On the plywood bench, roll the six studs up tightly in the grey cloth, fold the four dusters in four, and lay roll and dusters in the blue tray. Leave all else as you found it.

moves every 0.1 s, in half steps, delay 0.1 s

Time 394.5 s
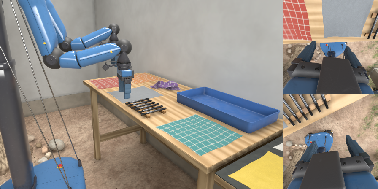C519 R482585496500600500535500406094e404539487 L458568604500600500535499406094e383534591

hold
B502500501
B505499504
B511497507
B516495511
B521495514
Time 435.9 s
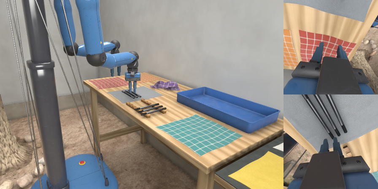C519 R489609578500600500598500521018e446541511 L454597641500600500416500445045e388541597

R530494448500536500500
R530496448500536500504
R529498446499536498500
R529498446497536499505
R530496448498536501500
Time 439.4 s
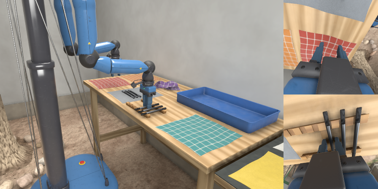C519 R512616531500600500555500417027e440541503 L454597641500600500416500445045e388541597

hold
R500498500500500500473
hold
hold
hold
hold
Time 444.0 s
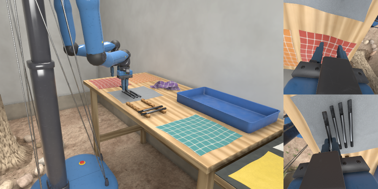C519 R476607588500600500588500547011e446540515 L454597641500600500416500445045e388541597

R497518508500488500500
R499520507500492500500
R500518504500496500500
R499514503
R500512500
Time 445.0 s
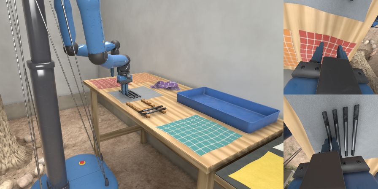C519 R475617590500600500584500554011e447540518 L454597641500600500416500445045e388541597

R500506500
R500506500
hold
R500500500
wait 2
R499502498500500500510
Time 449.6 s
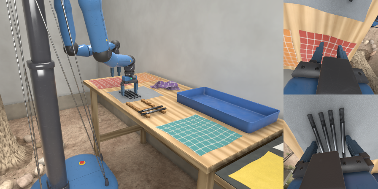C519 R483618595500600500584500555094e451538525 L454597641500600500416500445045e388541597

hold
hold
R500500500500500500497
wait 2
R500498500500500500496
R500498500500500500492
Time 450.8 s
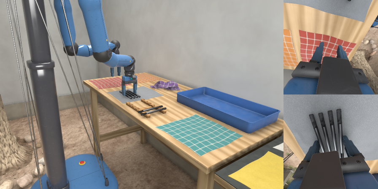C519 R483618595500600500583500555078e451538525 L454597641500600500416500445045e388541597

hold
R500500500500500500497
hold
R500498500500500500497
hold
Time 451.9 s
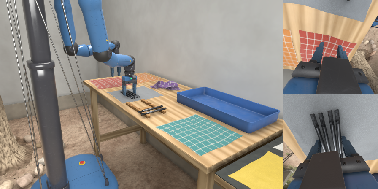C519 R483618595500600500583500555068e451538526 L454597641500600500416500445045e388541597

hold
hold
hold
hold
R500500500502500499496
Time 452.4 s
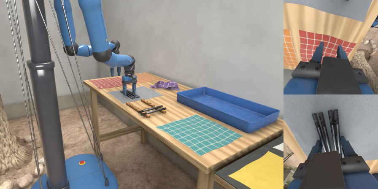C519 R483618595500600500583500555063e451538525 L454597641500600500416500445045e388541597

hold
R500500500500500500496
hold
R500498500500500500496
hold
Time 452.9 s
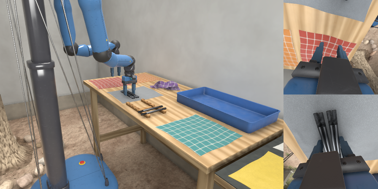C519 R483618595500600500583500555051e451538525 L454597641500600500416500445045e388541597

R500500500500500500497
hold
hold
hold
R500500500500500500497
hold
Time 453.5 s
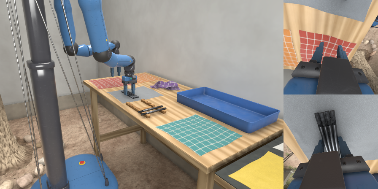C519 R483618595500600500583500555048e451538525 L454597641500600500416500445045e388541597

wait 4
R500500500500500500503
hold
R500500500500500500507
hold
hold
hold
R498498501
R498496501
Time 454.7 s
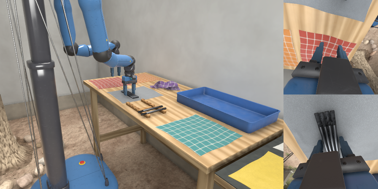C519 R483618595500600500583500555055e451538525 L454597642500600500416500445045e388541597

R500492500
R499488498
R499484498
R500480500
R501480502
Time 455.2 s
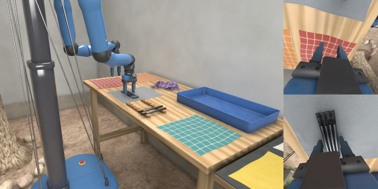C519 R483616595500600500583500555055e451538524 L454597642500600500416500445045e388541597

R500484500
R501486497500502500500
R502490495
R505492491500506500500
R508494483500510500500
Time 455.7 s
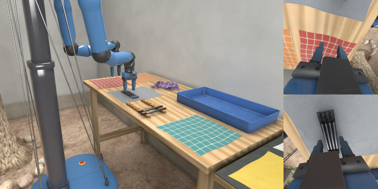C519 R483612595500600500584500554055e450538523 L454597642500600500416500445045e388541597

R511494475500514500497
R515494469500518500500
R519494463500520500500
R521496458498522501500
R524496455500526500496
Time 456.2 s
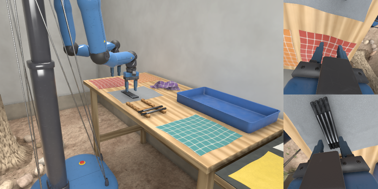C519 R487610588500600500591500542052e449540518 L454597642500600500416500445045e388541597

R524496450500530500500
R527496447500532500497
R528496444499532498500
R529494441497534499500
R530496439498536501500
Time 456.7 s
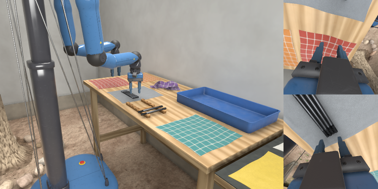C519 R494609574500600501599500514045e446541510 L454597641500600500416500445045e388541597

R531496436500536500495
R531496436499536498500
R532496438499538498497
R532498438500538500500
R529498437498536501497
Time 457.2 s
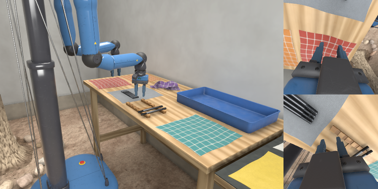C519 R503608556500600500598500479037e442541504 L454597641500600500416500445045e388541597

R530498439497536499500
R529496441499534498500
R528496444500534500500
R525498448498532501496
R522498451497530499500
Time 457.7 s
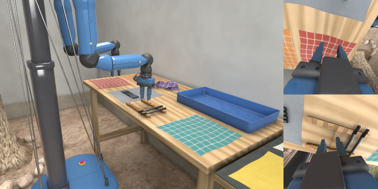C519 R511607540500600501585501447034e440541503 L454597641500600500416500445045e388541597

R520498456499528498500
R518498462500526500500
R515500465500522500500
R511500471497520499500
R508498479497516499497
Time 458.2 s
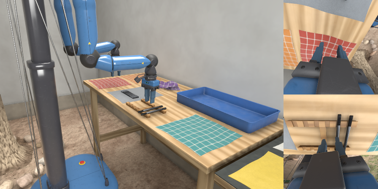C519 R516607529500600501570501428030e440541503 L454597641500600500416500445045e388541597

R504498485500512500500
R501502488500510500500
R499506492500508500500
R499510494500508500500
R500512496500506500500
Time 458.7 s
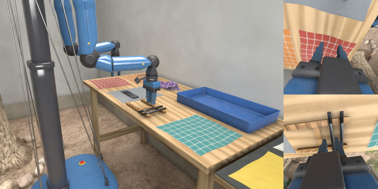C519 R517607524500600500559500419027e440541503 L454597641500600500416500445045e388541597

R500512496500506500500
R498514496
R498514496500502500500
R499512498
R500510500
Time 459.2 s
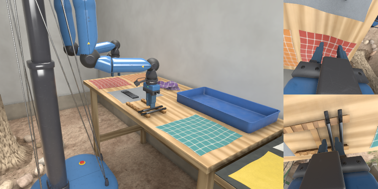C519 R517611522500600500555500417027e440541503 L454597641500600500416500445045e388541597

R500512500
R500512500
R500510500
R500508500
R500506500
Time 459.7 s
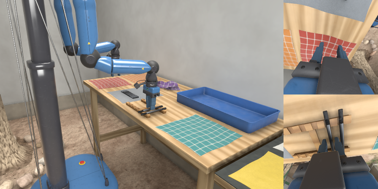C519 R517614522500600500555500417027e441541504 L454597641500600500416500445045e388541597

R500504500
hold
hold
R500500500500500500473
hold
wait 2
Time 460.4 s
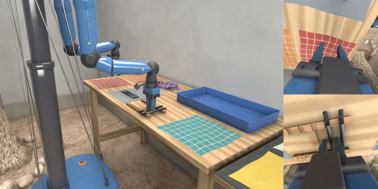C519 R517615522500600500555500417027e441541504 L454597641500600500416500445045e388541597

hold
hold
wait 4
R500492500
R500482500
R500476500
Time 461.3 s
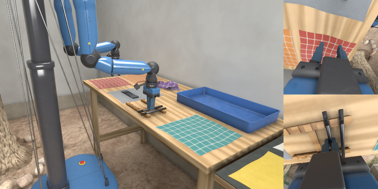C519 R517615522500600500555500417011e441541504 L454597641500600500416500445045e388541597

R500474500500498500500
R498476501500496500500
R498480501500496500500
R497488503500494500500
R497494508500492500500
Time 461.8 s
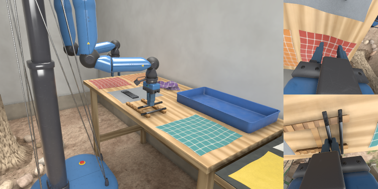C519 R517609523500600500557500418011e440541503 L454597641500600500416500445045e388541597

R493494518500488500500
R488494527500484500500
R484496533500480500500
R481496541500478500500
R478496549500474500500
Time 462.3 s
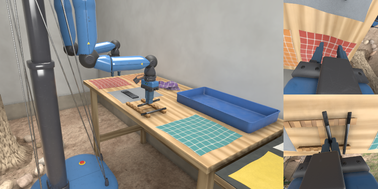C519 R515607528500600500568500426011e439541503 L454597641500600500416500445045e388541597

R476496554503470501500
R476496559503468501500
R474496561500468500500
R472496565500466500500
R469496568501464502500
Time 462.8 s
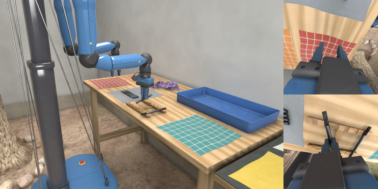C519 R509607542500600500584500446011e440541503 L454597641500600500416500445045e388541597

R470496570501462502500
R470496572502462499500
R469498573502462499500
R470498570501462502500
R471496569501462502500
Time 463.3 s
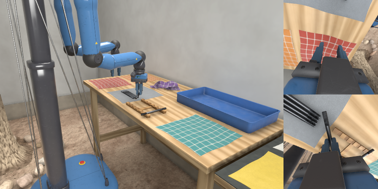C519 R499606563500600499598500482011e444541506 L454597641500600500416500445045e388541597

R471496567502462499500
R472498565502464499500
R474498561501466502500
R477496556501468502500
R478496549500470500500
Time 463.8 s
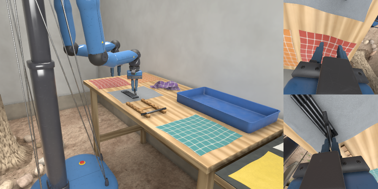C519 R491606582500600500598500517011e449540515 L454597641500600500416500445045e388541597

R482498543500474500500
R486498537503476501500
R489498529503478501500
R491498524500482500500
R494502516500486500500
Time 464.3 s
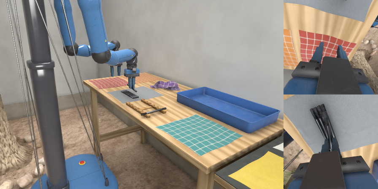C519 R487606593500600500591500542011e451539522 L454597642500600500416500445045e388541597

R496506511500488500500
R498510510500488500500
R497514508500488500500
R498516505500492500500
R499514503502496499500
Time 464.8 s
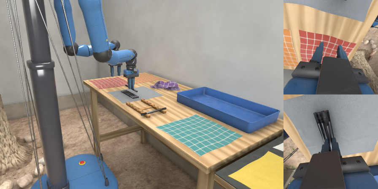C519 R486608596500600500585500553011e452538525 L454597642500600500416500445045e388541597

R498512501
R498512501500498500500
R500510500
R500510500
R500510500
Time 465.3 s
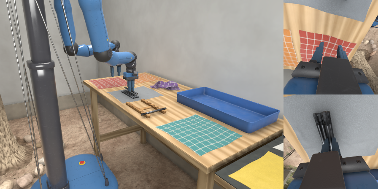C519 R485612597500600500583500555011e452538526 L454597641500600500416500445045e388541597

R500508500
R500506500
R500506500
R500506500
R500504500
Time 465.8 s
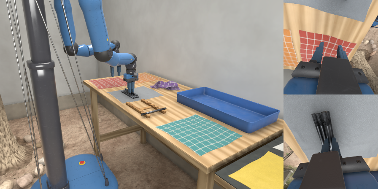C519 R485615597500600500583500555011e452537527 L454597642500600500416500445045e388541597

hold
hold
hold
hold
R499500498500500500510
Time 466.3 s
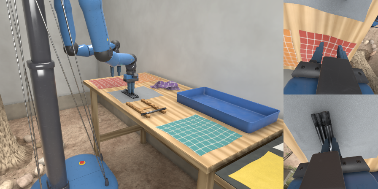C519 R485616597500600500583500555011e453537527 L454597642500600500416500445045e388541597

R499500498500500500504
hold
hold
hold
hold
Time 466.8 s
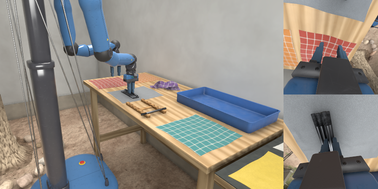C519 R485616597500600500583500555015e452537527 L454597642500600500416500445045e388541597

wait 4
R500494500
R500488500
R500484500
R500482500
R500480500
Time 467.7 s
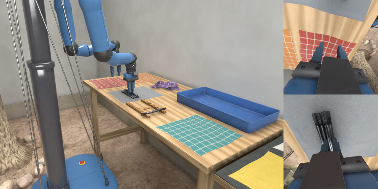C519 R485614597500600500583500555015e452538526 L454597641500600500416500445045e388541597

R500482500
R500486500
R501490497500502500500
R503492492500506500500
R506494484500508500500
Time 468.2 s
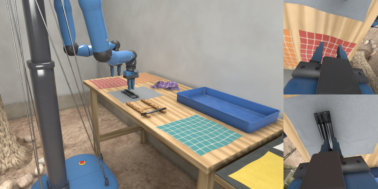C519 R486609597500600500584500555015e452538525 L454597642500600500416500445045e388541597

R511496475500512500500
R516496467500516500503
R519496459500520500500
R521496454500524500500
R524496450500526500500
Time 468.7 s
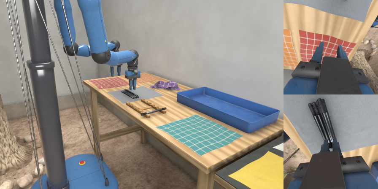C519 R489608589500600500590500543015e451539520 L454597642500600500416500445045e388541597

R525498443498528501504
R527498438497530499500
R531496436499532498500
R531496432500536500500
R532498429500536500500
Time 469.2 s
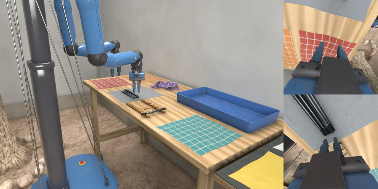C519 R497607573500600500599500516019e447541511 L454597642500600500416500445045e388541597

R534498428500536500500
R533498426497538499503
R533498426497538499500
R533498426500538500505
R534498428500538500500
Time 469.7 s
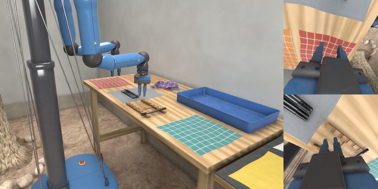C519 R506606553500600500598500480019e443541505 L454597641500600500416500445045e388541597

R532498429497538499500
R531498432497536499500
R528498435499534498500
R526498440499532498500
R526498445498530501500
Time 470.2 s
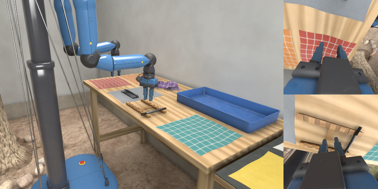C519 R514606534500600501585501447024e441541503 L454597641500600500416500445045e388541597

R524498450498528501503
R519500454499526498500
R515500460499524498500
R512498467498520501500
R507498477498516501500
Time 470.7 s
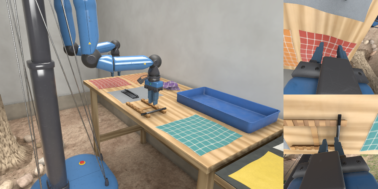C519 R520606520500600501568500427027e442541504 L454597641500600500416500445045e388541597

R504500485500512500500
R501504488500510500500
R500508491500508500500
R499512494499508498500
R498514495499508498500
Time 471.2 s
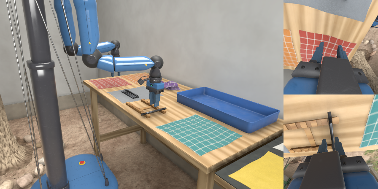C519 R522607516500600500559501419027e443541504 L454597641500600500416500445045e388541597

R498516495
R500516496500504500500
R499514498
R500514500
R500512500
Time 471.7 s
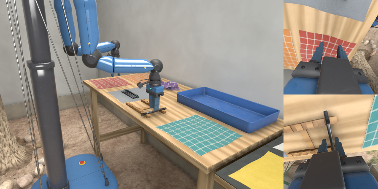C519 R521611515500600500555500416027e443541504 L454597641500600500416500445045e388541597

R500512500
R500510500
R500510500
R500508500
R500506500
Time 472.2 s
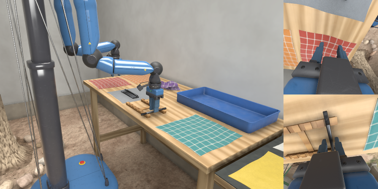C519 R521614515500600500555500416027e443541504 L454597641500600500416500445045e388541597

hold
hold
hold
R500500500500500500473
hold
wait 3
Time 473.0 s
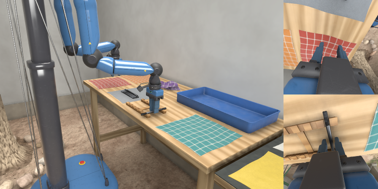C519 R521615515500600500555500416025e444541504 L454597641500600500416500445045e388541597

hold
hold
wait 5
R500492500
R500482500
R500476500500498500500
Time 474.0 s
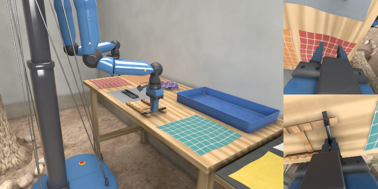C519 R521614515500600500555500416011e444541504 L454597641500600500416500445045e388541597

R498474501
R498476501500496500500
R500480500
R497486503500494500500
R494492511500492500500
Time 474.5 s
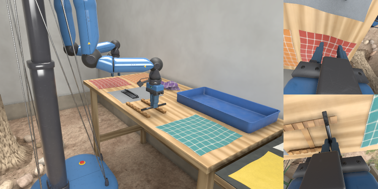C519 R521608515500600500557500418011e443541504 L454597641500600500416500445045e388541597

R489494520500488500500
R485494526501484502500
R478494536501480502500
R476494545500478500500
R472494551500474500500
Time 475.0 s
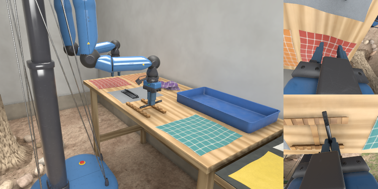C519 R517607522500600500569500428011e440541504 L454597641500600500416500445045e388541597

R468496558500470500500
R466496563502468499500
R465494565502466499500
R462494569501464502500
R460496574501464502500
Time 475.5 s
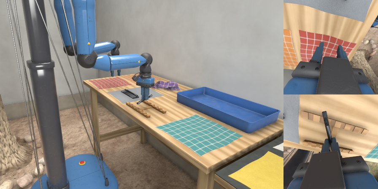C519 R508606539500600499588499452011e438541502 L454597641500600500416500445045e388541597

R461496576503464501500
R459496577503462501500
R459496577500462500500
R459496575500462500500
R460496574501462502500
